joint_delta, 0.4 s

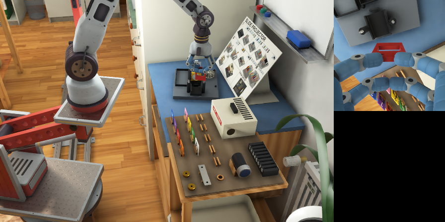R joints -23 24 112 0 44 32, 740 197 171, 1 0 -100, 99 -16 1, 13, tips 18 -15 131, 18 14 131, -18 6 127, -18 -7 127. Torso joints 412. Base. Camera 821 -1081 924, -14 78 -61, 99 17 -1

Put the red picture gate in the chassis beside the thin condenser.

R402548467507483454487t500505497i500491496m500499500r500501499 B500500500
